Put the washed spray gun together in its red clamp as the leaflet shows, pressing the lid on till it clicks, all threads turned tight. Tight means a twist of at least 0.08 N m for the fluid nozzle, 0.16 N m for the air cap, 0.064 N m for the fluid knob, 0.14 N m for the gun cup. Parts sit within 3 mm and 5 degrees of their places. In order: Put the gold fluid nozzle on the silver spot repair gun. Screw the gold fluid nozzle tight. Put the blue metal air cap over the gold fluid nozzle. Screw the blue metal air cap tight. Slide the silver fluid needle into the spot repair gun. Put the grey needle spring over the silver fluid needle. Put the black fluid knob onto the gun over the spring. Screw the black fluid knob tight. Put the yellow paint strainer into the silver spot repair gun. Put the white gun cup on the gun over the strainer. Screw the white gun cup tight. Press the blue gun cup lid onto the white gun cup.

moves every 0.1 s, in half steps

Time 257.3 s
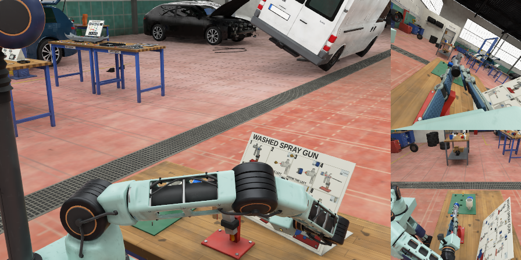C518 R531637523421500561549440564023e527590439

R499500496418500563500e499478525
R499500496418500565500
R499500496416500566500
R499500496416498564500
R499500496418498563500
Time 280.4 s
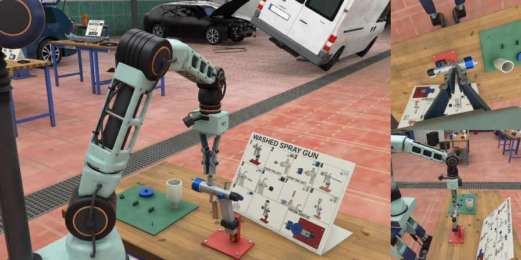C518 R508621539500600499420501560007e472525465

R500500500
hold
hold
hold
hold
hold
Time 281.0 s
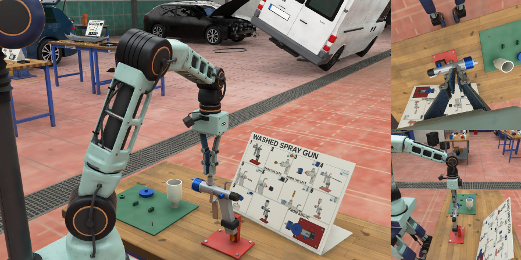C518 R508621539500600499420501560007e472525465

R500500500500500500517
hold
hold
hold
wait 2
R500494500
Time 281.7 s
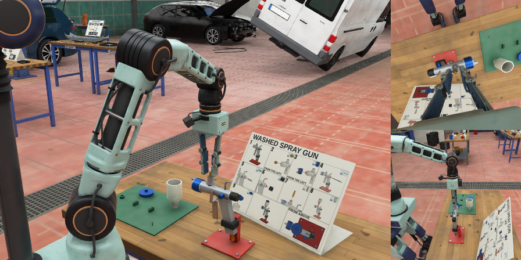C518 R508621539500600499420501560024e472525465

R500484502
R498474509502492500500
R491470516500482500540
R482470529500464500540
R473474545500444500540
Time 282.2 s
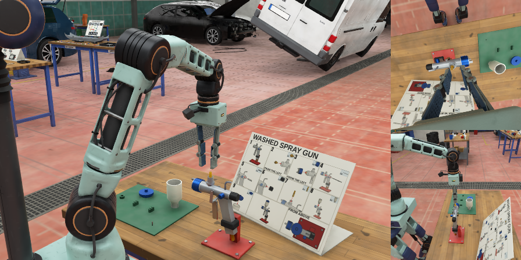C518 R506614542500600500412500548033e471525465

R464488559500424500540
R456506569500408500531
R455524576500400500500e559538542
R455534576500396500500e562546550
R459542573500396502500e556548557
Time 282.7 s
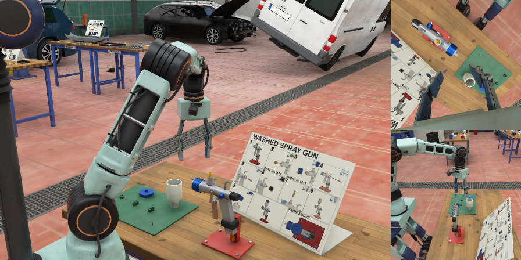C518 R495617561500600499406500465076e483533476

R457546573502398502500e548552561
R459550573502398500500e541558565
R459550573502396500500e534562568
R460550570502396500500e525562568
R460552568502396502500e519564567
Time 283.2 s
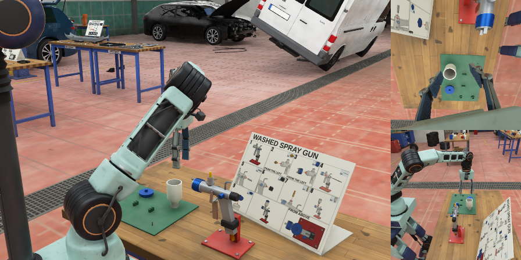C518 R484629580500600499476499403076e494549494

R466554559502398502500e515562560
R474554547502402500500e512556546
R484550530504414499500e511546532
R489544517502430500500e512536518
R495530505502452500500
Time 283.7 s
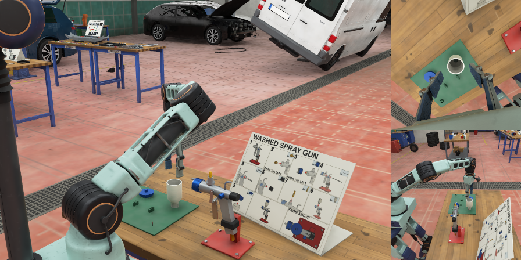C518 R478643591500600499557499418076e497564507

R498520502502470500500
hold
R500502500
R500500500500500502500
hold
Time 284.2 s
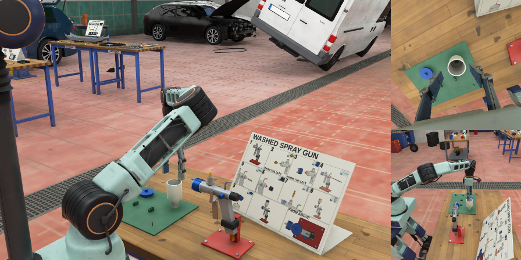C518 R478646592500600500568500426076e498566507

R500500500500500500500
R500502500
R502512498
R503526497
R503538497
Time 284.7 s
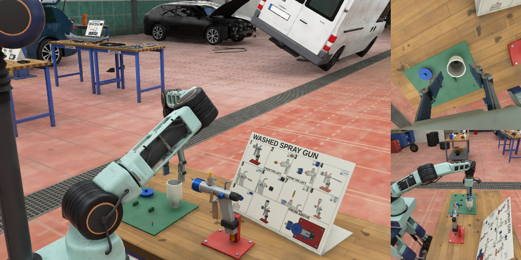C518 R478648591500600500568500426076e498566507

R502542498
R502536498
R500526500
R500514500
hold
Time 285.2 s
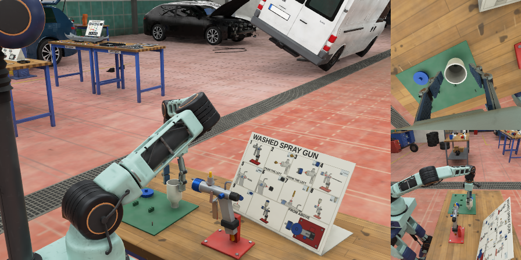C518 R478657591500600500568500426076e500569508

hold
R500500500500500500460
R500500500500500500460
R500500500500500500460
R500500500500500500460
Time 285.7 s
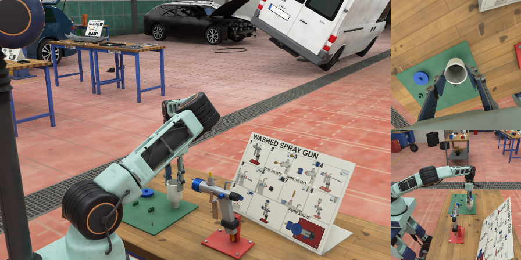C518 R478657591500600500568500426055e500569508

R500500500500500500490
R500500500500500500490
R500498500500500500490
R500494500
R500488500
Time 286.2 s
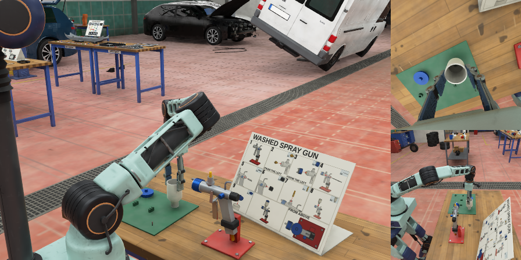C518 R478656591500600500568500426054e500569508

R500472500
R500454500500498500500
R502432500500494500500e494480491
R502412500500492500500e492476490
R505400495500490500500
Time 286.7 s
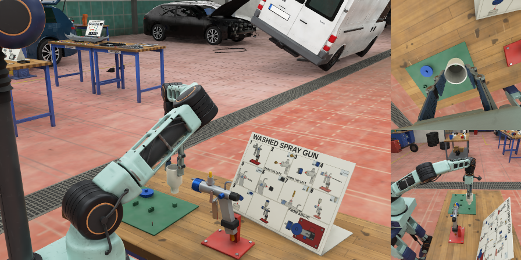C518 R479639591500600500571500430054e498564506

R507392484500486500500
R511396469498484500500
R518400453498484500500e498458455
R526408435500486500500e510458436
R530414422500486500500e512458424
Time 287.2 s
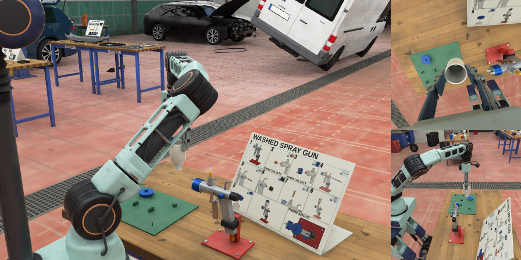C518 R483612578500600501580500440054e497552494

R534416415498486500500e509460420
R534422413498484500500e505466421
R540434411498484500500e506472419
R546448410498486500500e510480418
R555464406498486500500e513490413
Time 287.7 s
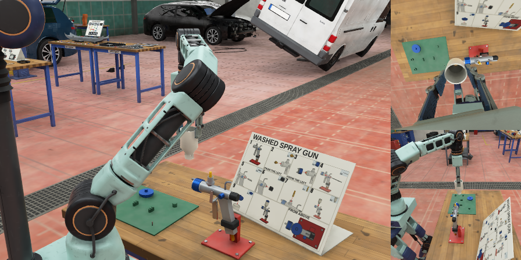C518 R494594555500600501588500452054e500543471

R561482406498486500500
R557494414498486500500
R546500430498490500500
R534502451498494500500
R523502472498496500500
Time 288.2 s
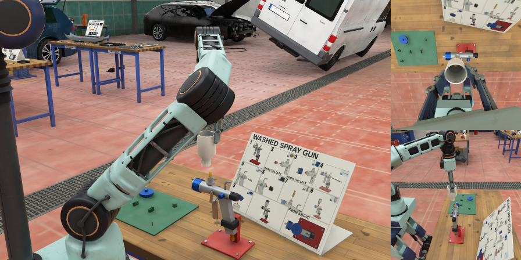C518 R506593536500600501592500461054e503544451

R511502487
hold
hold
hold
R503506505
R507514511
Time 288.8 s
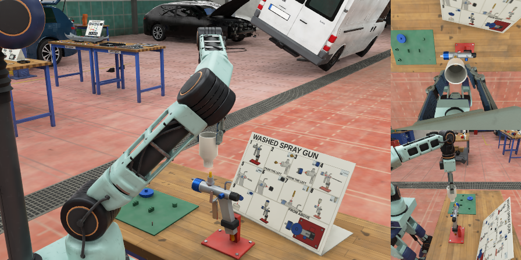C518 R507593536500600500592500462054e504544450

R509522514
R507526515
R504528509
R503528503
R500524500
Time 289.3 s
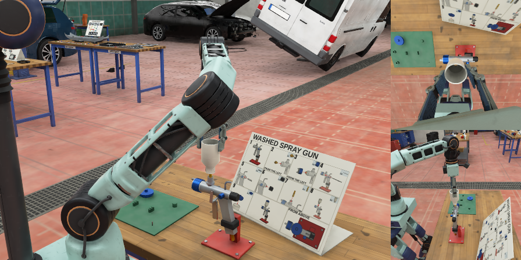C518 R509600538500600500592500462054e506547452

R500518500
R500510500
hold
hold
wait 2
R500502500
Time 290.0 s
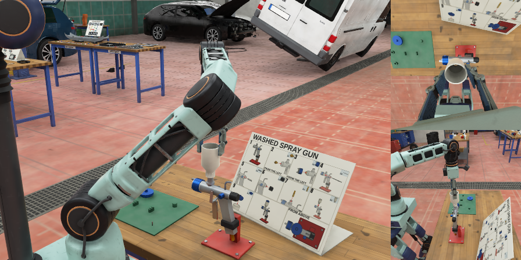C518 R509603538500600500592500462054e506547452

R502504500
R502508500
R500510500
R500512500
R500512500
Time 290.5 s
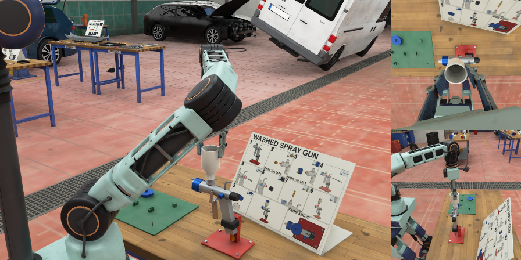C518 R509605538500600500592500462054e507548452

R500510500
R500510500
R500512500
R500500500
hold
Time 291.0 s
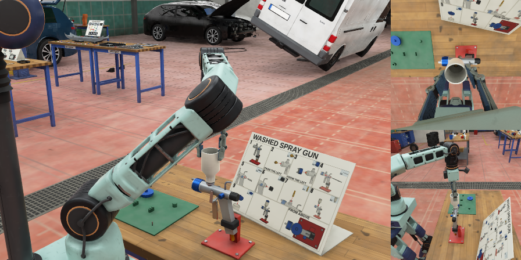C518 R509607539500600500592500462054e507548452

hold
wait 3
R502500498500506500500
R502500498498542500500
R502500498498582500500
R502500498498604500500
